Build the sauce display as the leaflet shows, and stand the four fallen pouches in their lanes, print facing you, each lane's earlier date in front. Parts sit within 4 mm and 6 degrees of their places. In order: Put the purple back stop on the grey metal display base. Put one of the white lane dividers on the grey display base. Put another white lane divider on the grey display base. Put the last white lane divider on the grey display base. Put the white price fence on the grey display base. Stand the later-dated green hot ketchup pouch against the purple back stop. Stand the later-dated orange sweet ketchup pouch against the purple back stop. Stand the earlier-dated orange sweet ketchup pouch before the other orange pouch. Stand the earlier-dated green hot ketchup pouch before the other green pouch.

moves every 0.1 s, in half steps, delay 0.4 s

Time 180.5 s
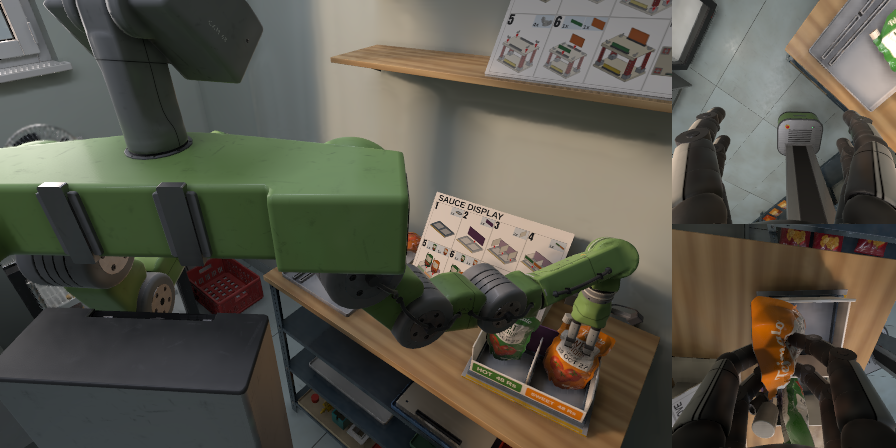C533 R631694420501600500442500418002t519494645i518513646m482509647r482492645e559628391 L419660506500600500600500491126t518574647i518426647m482426647r482574647e408614431

Rt499458503i500542502m500545501r500454503
Rt499454501i500547500m500548499r500451500
Rt500464497i500544496m500545495r500456495
R500498498t500483497i500519497m500520497r500481497
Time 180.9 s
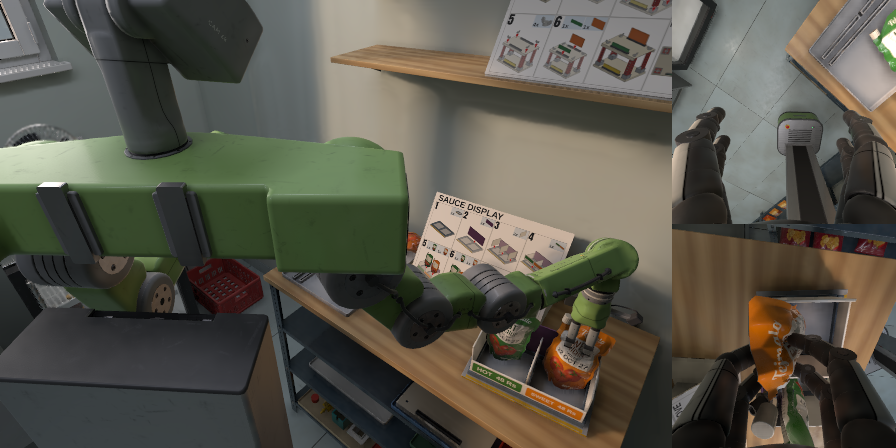C533 R631695420501600500442500418004t519492646i518512646m482510647r482490645e559628390 L419660506500600500600500491126t518574647i518426647m482426647r482574647e408614431

Ri500504499m500505499r500496499
Rm500497501
R496490498r500503500
R496468498r500502500
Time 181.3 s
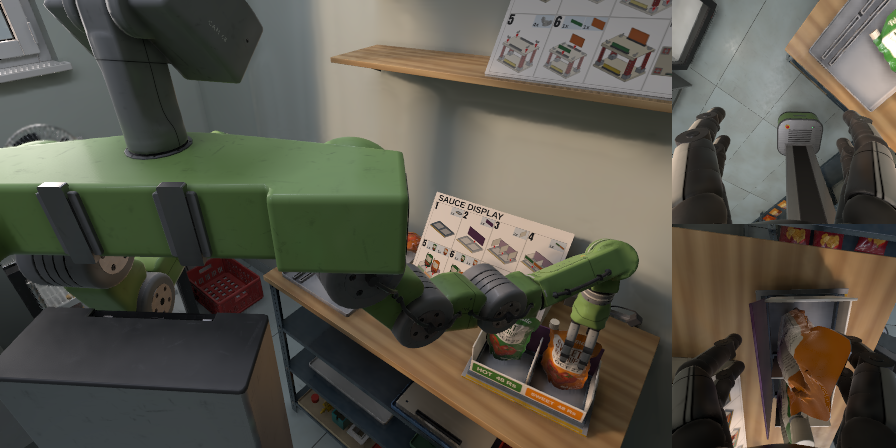C533 R631695420500600500442500418105t518441647i518562647m482562647r482438647e559628390 L419660506500600500600500491126t518574647i518426647m482426647r482574647e408614431

R498444498500504500500i500499500
R498428498500514498500
R498428498500528498500
R496446498502542498500
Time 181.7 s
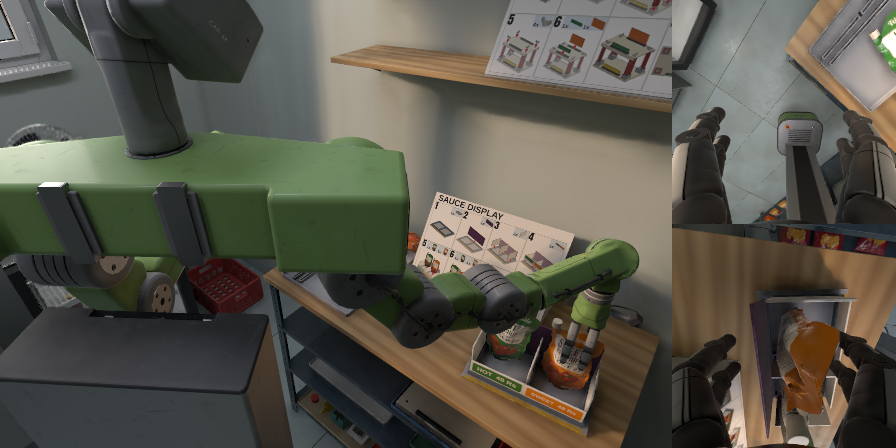C533 R631694420500600500442500418107t518438646i518562647m482562647r482438646e559628390 L419660506500600500600500491126t518574647i518426647m482426647r482574647e408614431

R496464498502554498500
R496478498502558498500
R498480498502560496500
R498482498502560496500
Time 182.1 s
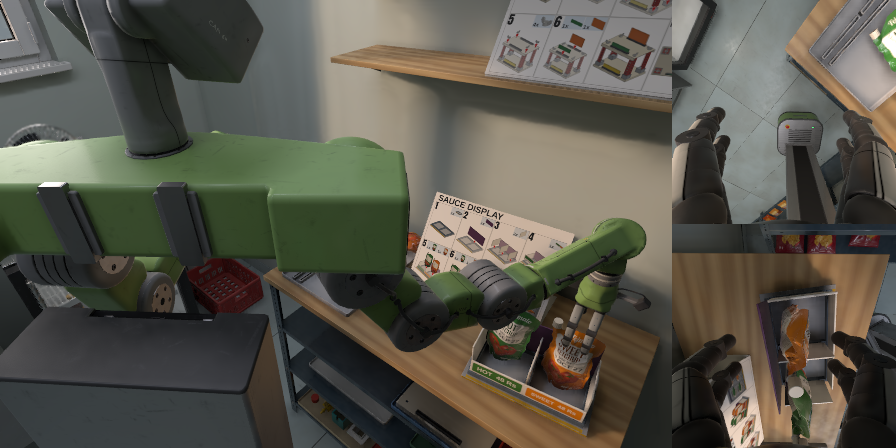C533 R631681420502600500431502427107t518438646i518561647m482562647r482439646e558625390 L419660506500600500600500491126t518574647i518426647m482426647r482574647e408614431

R498480498504558496500
R496480498504558496500
R496480498504558496500
R496482498504558496500
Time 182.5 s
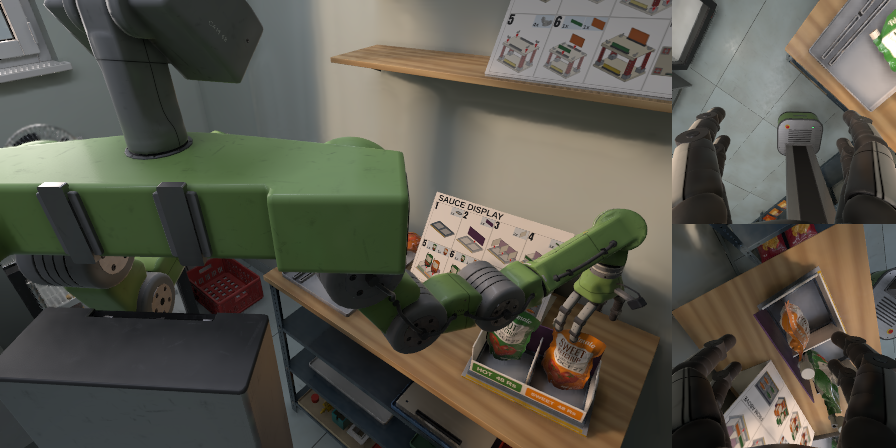C533 R631676420505600501407505463107t518438646i518561647m482562647r482439646e558626390 L419660506500600500600500491126t518574647i518426647m482426647r482574647e408614431

R496482498506558496500
R496482498506560498500
R496480498506558498500
R498480500508558496500
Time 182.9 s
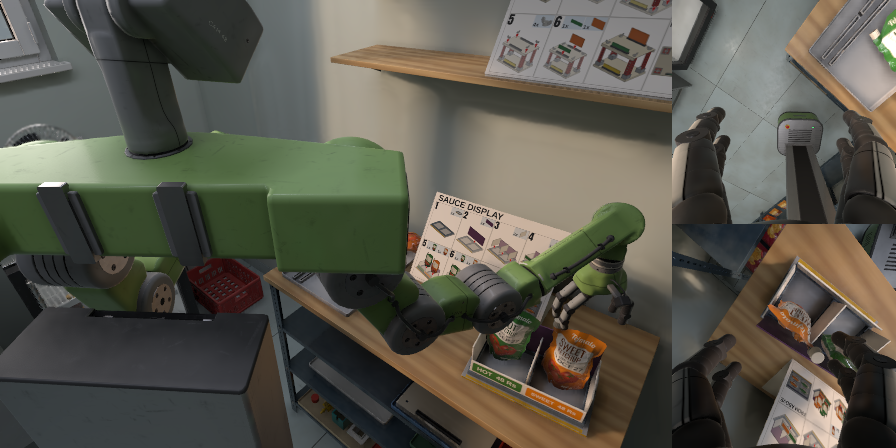C533 R631672420508600501400508505107t518438646i518561647m482562647r482439646e557627390 L419660506500600500600500491126t518574647i518426647m482426647r482574647e408614431

R498480498508558496500
R496480498508558496500
R496480498508558496500
R496482498508558498500
